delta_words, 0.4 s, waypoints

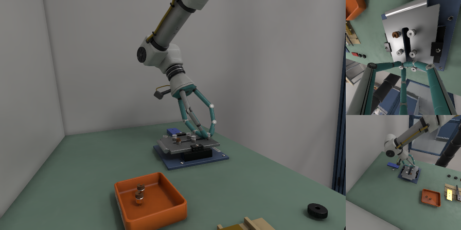R 88 177 597, 36 84 -42, 37 28 88, 9, tips 0 -12 198, 7 3 198, -11 7 199. Base. Camera 1111, -1 19 98, 100 6 0

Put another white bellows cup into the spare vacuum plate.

R down 1 open 6t500496500i504502500m497502500 B500500500
